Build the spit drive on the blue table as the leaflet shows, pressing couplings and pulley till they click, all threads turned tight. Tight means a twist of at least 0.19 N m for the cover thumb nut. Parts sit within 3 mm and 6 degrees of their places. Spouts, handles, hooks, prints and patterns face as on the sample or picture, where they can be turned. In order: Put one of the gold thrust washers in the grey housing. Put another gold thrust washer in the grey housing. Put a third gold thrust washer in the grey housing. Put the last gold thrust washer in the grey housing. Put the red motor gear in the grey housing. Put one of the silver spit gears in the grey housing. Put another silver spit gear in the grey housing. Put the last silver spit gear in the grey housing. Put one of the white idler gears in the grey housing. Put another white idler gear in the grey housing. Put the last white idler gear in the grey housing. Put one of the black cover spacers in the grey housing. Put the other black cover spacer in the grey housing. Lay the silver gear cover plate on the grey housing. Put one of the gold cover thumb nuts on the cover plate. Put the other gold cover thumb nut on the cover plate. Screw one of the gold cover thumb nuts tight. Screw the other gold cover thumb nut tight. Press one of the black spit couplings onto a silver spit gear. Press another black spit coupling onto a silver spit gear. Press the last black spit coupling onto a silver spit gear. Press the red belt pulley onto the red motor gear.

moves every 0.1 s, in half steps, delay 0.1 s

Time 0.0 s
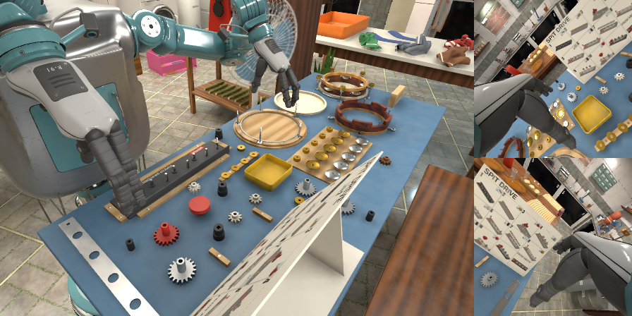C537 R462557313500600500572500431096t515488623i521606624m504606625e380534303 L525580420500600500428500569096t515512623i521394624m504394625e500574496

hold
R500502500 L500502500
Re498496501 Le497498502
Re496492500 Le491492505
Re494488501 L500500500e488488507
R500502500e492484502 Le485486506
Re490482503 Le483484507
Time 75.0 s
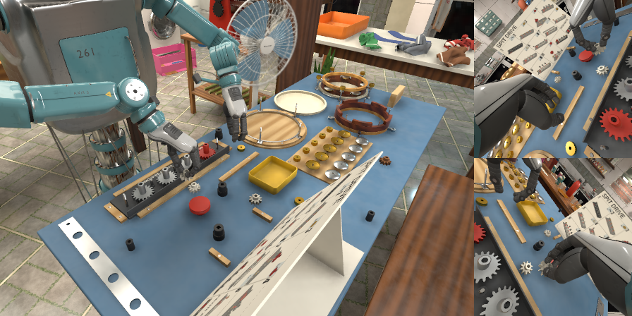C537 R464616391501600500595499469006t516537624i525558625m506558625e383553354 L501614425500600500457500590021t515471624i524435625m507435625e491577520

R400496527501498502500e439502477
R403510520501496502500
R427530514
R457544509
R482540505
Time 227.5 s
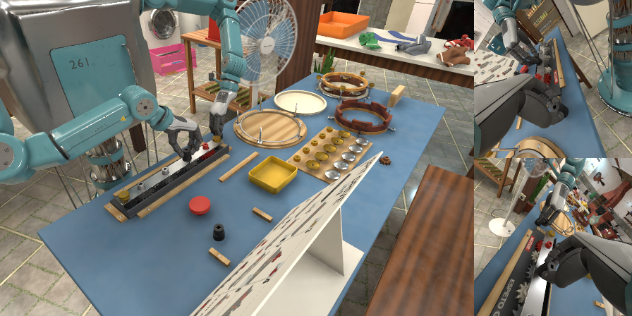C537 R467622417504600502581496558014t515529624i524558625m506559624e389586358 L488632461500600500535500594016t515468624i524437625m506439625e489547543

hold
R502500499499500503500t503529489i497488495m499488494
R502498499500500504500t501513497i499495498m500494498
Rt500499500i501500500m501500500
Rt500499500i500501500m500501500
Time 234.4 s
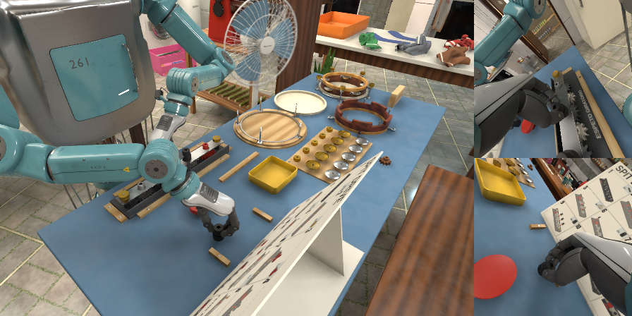C537 R491632354500600500598500482015t515532624i525562625m507562625e395579355 L453622401499600498540502592014t516467624i524437625m506439625e487586491

L498516501t502478492m500511495
L500520500t502474490i497513495m499512494
L499524503503500501500t503471488i497515495m499513494
L499528503i498513496m499514494
L501532502
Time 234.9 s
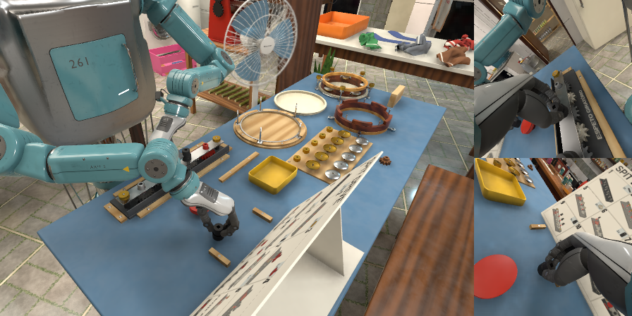C537 R491632354500600500598500483015t515532624i525562625m507562625e395579356 L453622401499600497540503592014t516468624i523438624m506440624e487586491

R502502499 L502536503
Re500496496 L502538503
L502542503
L501502497500500500500
L502500499
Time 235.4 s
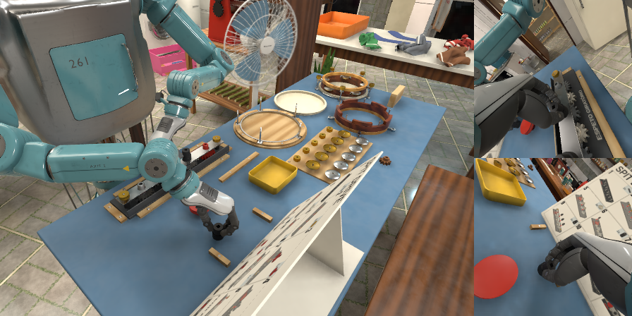C537 R491632354500600500598500482015t515532624i525562625m507562625e395579355 L453623401499600496540504592013t516468624i524439625m505441624e487586491

R502502499
hold
L501504497
hold
Lt501478492i498509497m500509496
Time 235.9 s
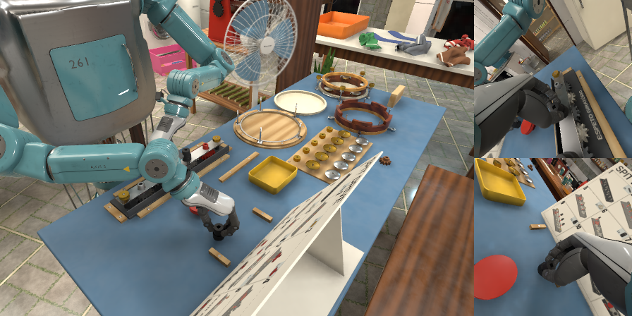C537 R492632354500600500598500482015t515532624i525562625m507562625e395579355 L453622401499600497540504592013t516468624i524439625m505441624e487586491

L501502497503498501500t500494498i499503499m500503499
L502498499504498500500t500501500i500499500m500499500
Lt500501500i500499500m500499500
Rt502514496m499493497 Lt500501500i500498500m500498500
Lt500501500i500498500m500498500
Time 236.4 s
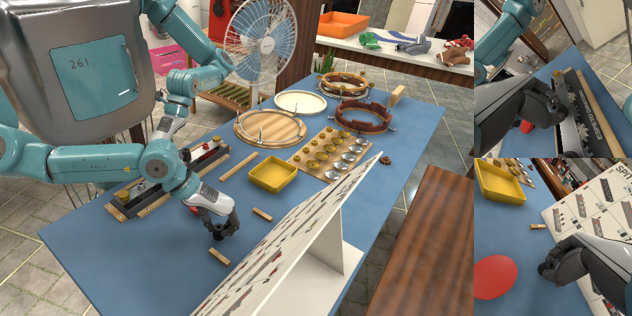C537 R492632354500600500598500482015t515532624i525562625m507562625e395579355 L453622400499600499539502592018t516471624i524437625m505439625e487586490

Lt500504500i500495500m500494500
Lt499505500i500495500
Li500497500m501495500
Lt499501500
hold
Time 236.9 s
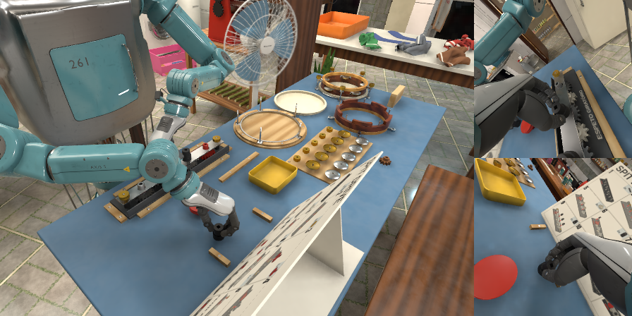C537 R492632354500600500598500483015t516532624i525562625m506562625e395579355 L453622400499600498539502592029t515475624i524432625m506432625e487586490

Lt500499500
L500490500
L500474500t500501500i500499500m500499500
R498490501500498500500 L513462499501496502500t500506500i500493500m500493500
R495474503500496500500 L533460502503490501500t500512500i500488500m500488500
R478456517500492500500 L563468506502484499500t500515500i500485500m500485500
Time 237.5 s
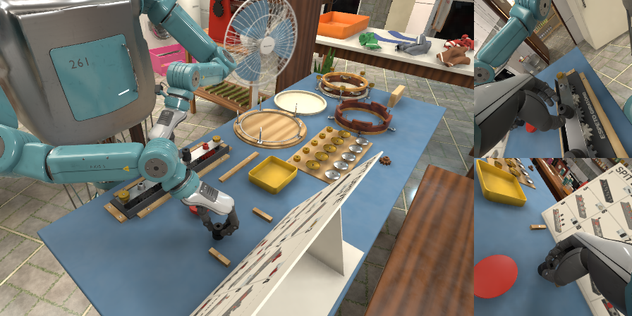C537 R491630354500600500599500484015t516532624i525562625m506562625e395579354 L457615401498600499536501593040t515480624i524425625m506425625e490584489

R453446538500486500500 L590482509502480499500i500490500
R432448555500482500500 L599494508502478499500
R418458563501478502500 L590500509502480499500
R410468565501478502500 L567504505501486497500
R406476565501478502500 L543504503499492498500
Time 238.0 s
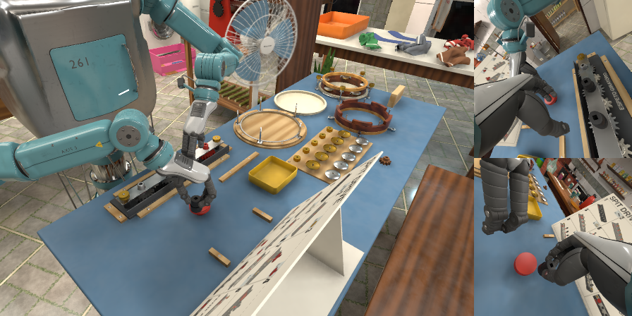C537 R473618368500600500600500500015t516532624i525562625m506562625e380581347 L479613403499600500520500598061t515491624i524416625m506415625e494578496

R402480563501478502500 L522506502500494500500
R400482559501478502500
R399488553501480502500 L502502499
R398492544501480502500
R417500536503482501500 L500500500
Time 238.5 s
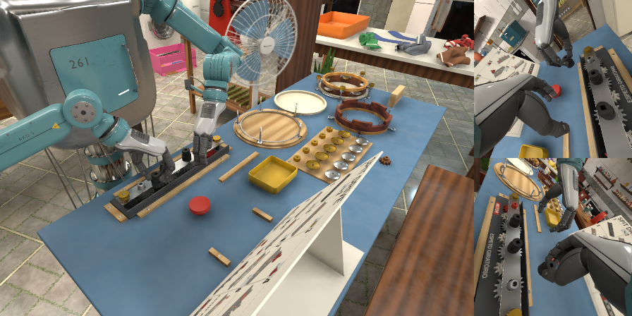C537 R448614382500600500598500518015t516532624i525562625m506562625e362581343 L482614403499600500518500598061t515491624i524415625m506415625e494578497

R444510527503488501500
R472518516501494502500
R490522506
R498518501
R500510500
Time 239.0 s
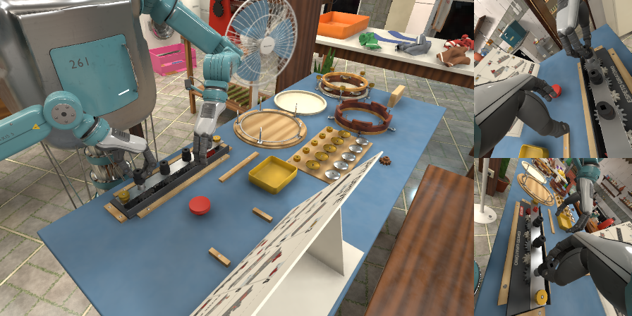C537 R440618386500600500597500524015t516532624i525562625m506562625e355582344 L482614403499600500518500598061t515491624i524415625m506415625e494578497

R500504500
hold
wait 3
Rt501514496i498492497
R500502500
R501504502
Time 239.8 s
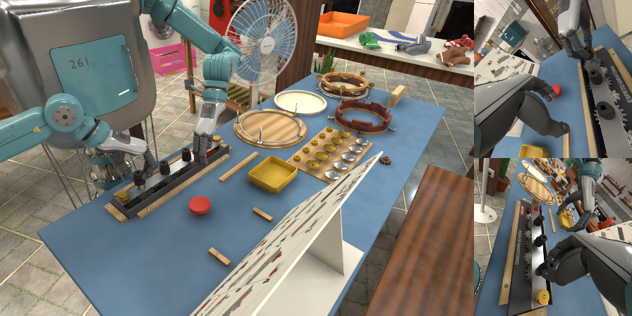C537 R440618386499600501597500524015t516532624i524562625m506562625e354582344 L482614403499600500518500598061t515491624i524415625m506415625e494578497

R501506502
R500508500
R499510498501498497500
R499510498502498496500
R499510498
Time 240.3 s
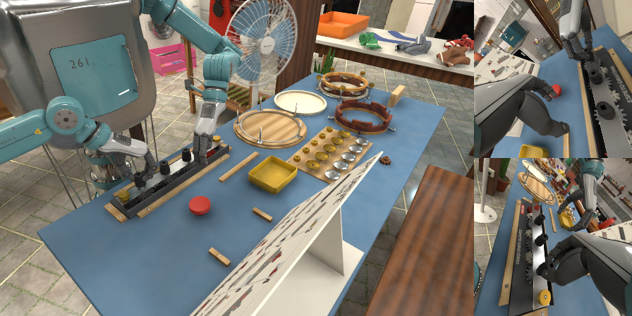C537 R440620386501600501597499525015t516532624i524562625m506562625e353582344 L482614403499600500518500598061t515491624i524415625m506415625e494578497

R499510498503500498500
hold
hold
hold
R500502500t501523492i498488496m500490496
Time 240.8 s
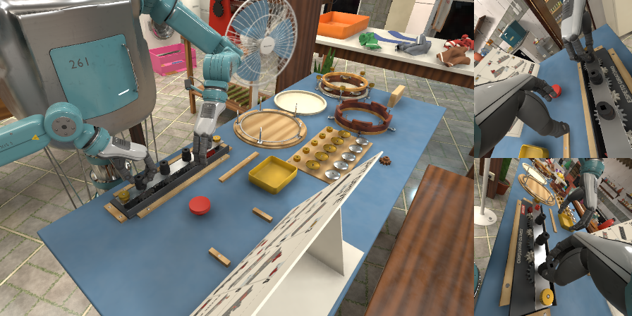C537 R440622386502600503597498525015t516532624i524562625m506562625e352582344 L482614403499600500518500598061t515491624i524415625m506415625e494578497

R500508500t502528488i497485494m500488494
R500512500t502529488i497484494m499486494
R498514501
R498518501
R500522500t503529488
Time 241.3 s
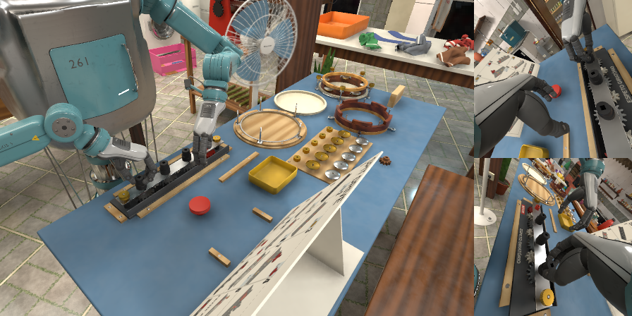C537 R440622386502600503597497525014t515533624i524562625m506561625e352582345 L482614403499600500518500598061t515491624i524415625m506415625e494578497

R499528498t504530487i498486495
R497532499
R497534499 L502502499
R497538499
R497542499
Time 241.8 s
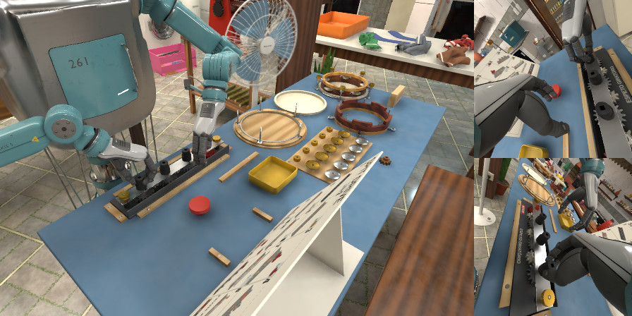C537 R440623386504600503597496525013t515532624i524560625m505560624e351583345 L481614403499600500518500598061t515491624i524415625m506415625e494578497

R501500497501500502500
R499500498
hold
hold
hold
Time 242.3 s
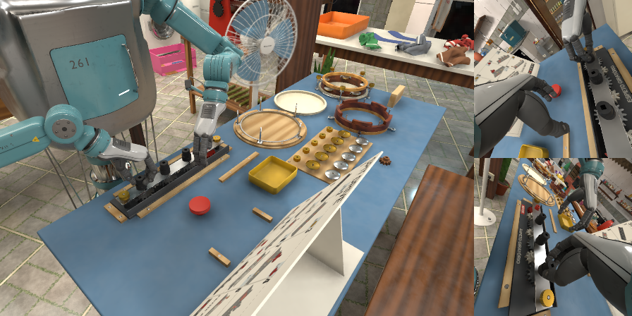C537 R440622386503600503597496525013t515532624i524561625m505560624e351583345 L482614403499600500518500598061t515491624i524415625m506415625e494578497

hold
R498500501498502505500t502520493i498491497m500491496
R498498501t500505499i500498499m500498499
Rt500499500i500501500m500501500
R500498500501500502500t500499500i500501500m500501500
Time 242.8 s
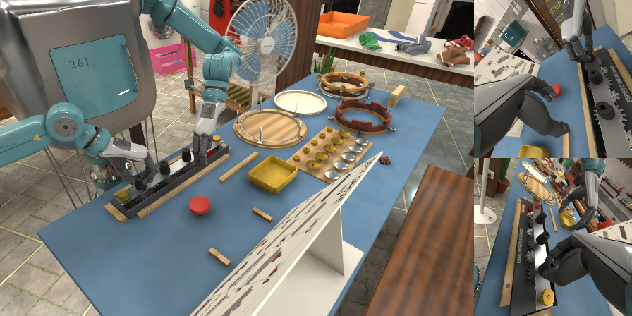C537 R440622386501600502597498524015t515531624i524561625m505561624e352583345 L482614403499600500518500598061t515491624i524415625m506415625e494578497

Rt500499499i500502500m500502500
R500500500t500498500i500502500m500502500
Rt500495500i500506500m500506500
Rm501505500
Rt500497500i499503500
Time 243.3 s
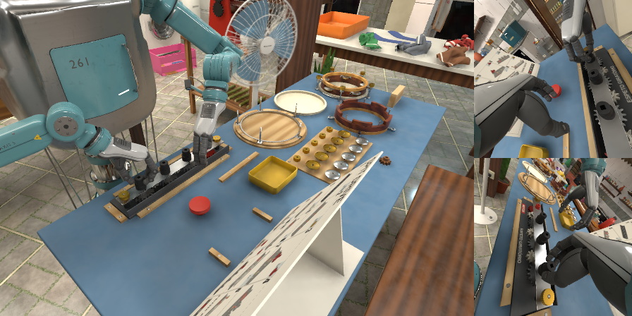C537 R440622386500600502597499524024t515527624i524566625m505566625e352583345 L482614403499600500518500598061t515491624i524415625m506415625e494578497

Rm501501501
Rt501500500
R500492500 L500500491
R500480500 L498496476
R498468492500504500500 L495494450
R492460482498510501500 L495496422
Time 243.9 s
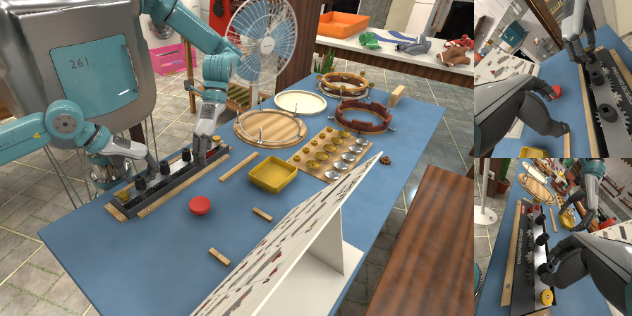C537 R440619386500600502597499524028t515525624i524568625m506568625e353582344 L481614400499600500518500598061t515491624i524415625m506415625e494578491

R482464464498516501500 L493504403
R471478441499524503500 L491512395
R468490431499526503500 L490528409
R469498437497522502500 L492546438
R479502455497516502500 L498550469
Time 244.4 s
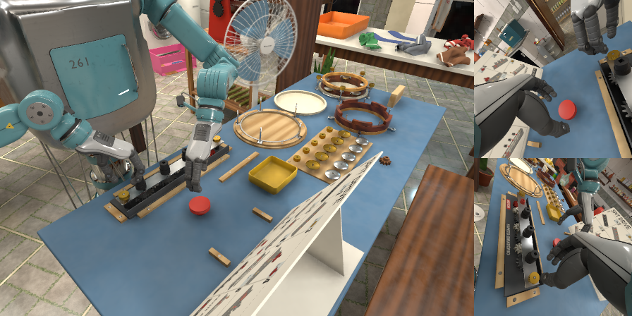C537 R434613374499600501600501508028t515525624i524568625m506568625e346576340 L479616378499600501518499598061t515491624i524415625m506415625e490579471

R486504471498510501500 L500540488
R494506485500506500500 L501524497
R496504493 L500512500
R499502498
R500502500
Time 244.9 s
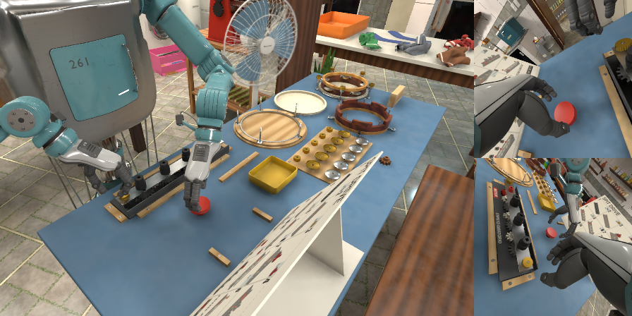C537 R431614367499600500600501499028t515525624i524568625m506568625e340573339 L479625373499600500518500598061t515491624i524415625m506415625e487581468

hold
L500500500
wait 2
L500508500
L500516500
L498528501
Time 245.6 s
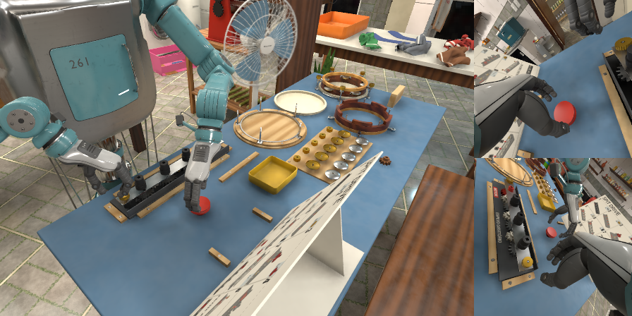C537 R431614367499600500600501499028t515525624i524568625m506568625e340573340 L479626373499600500518500598061t515491624i524415625m506415625e486581468

L499534503t500496500i500503500m500503500
L499528503t500493500i500505500m500505500
L501518502t500494500i500505500
Lt500495500i500505500m500505500
Lt500496500i500505500m500504500
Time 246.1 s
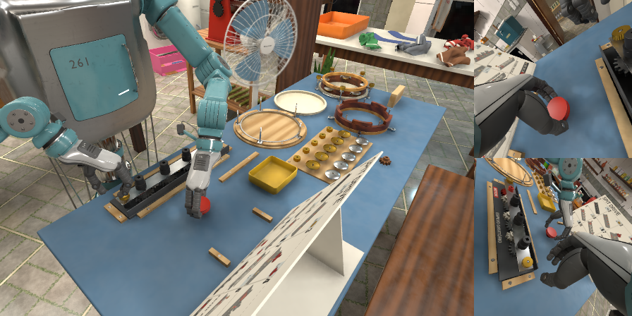C537 R431614367499600500600501500028t515525624i524568625m506568625e340573340 L479632374499600500518500598051t515486624i524420625m506419625e485583469

Li500505500m500504500
Li499501500m500501500
Lt501491499i499503500m500502500
Lt501484498i499506500m500505499
Lt501484497i499507499m500506498
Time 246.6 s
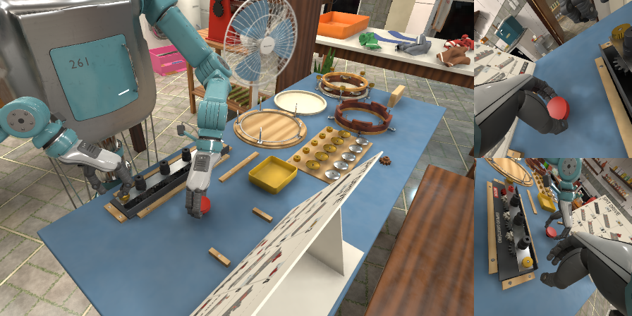C537 R431614367499600500600501500028t515525624i524568625m506568625e340573340 L479632374499600500518500598047t515484624i524422625m506421625e485583469

Lt501484497i499510498m500509498
hold
hold
L500482500500498500500
L498460505
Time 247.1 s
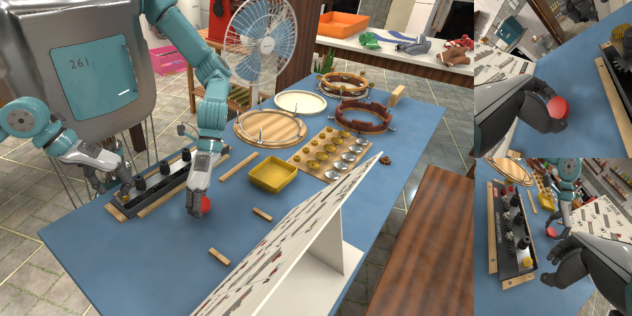C537 R431614367499600500600501500028t515525624i524568625m506568625e340573340 L479632374499600500517500598045t515483624i524423625m506423625e485583469

L500440528500494500500
L499430556500492500500
L501440582500490500500
L500458601501490502500
L500474613501490502500
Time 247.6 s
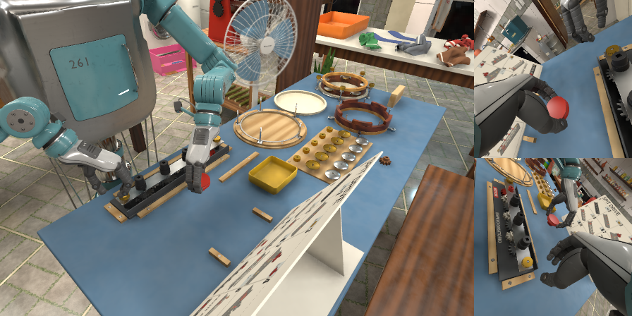C537 R431614367499600500600501500028t515525624i524568625m506568625e340573340 L479617387500600500511501599045t515483624i524423625m506423625e491582484

L499484616501490502500
L499490616501490502500
L499494616503490501500
L500498613503490501500
L499504604501490502500
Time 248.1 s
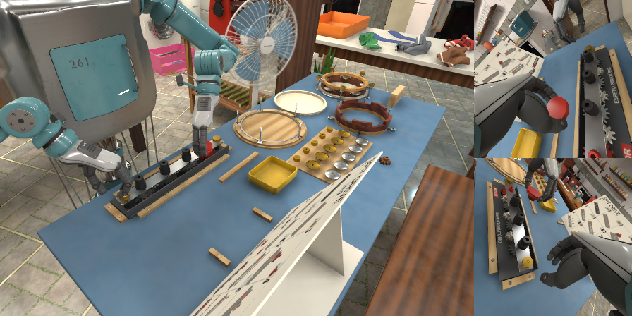C537 R431614367499600500600501500028t515525624i524568625m506568625e340573340 L479614414499600500503500600045t515483624i524423625m506423625e492578508

L498508577500492500500
L498514549
L501520522
L501522506
L500516500
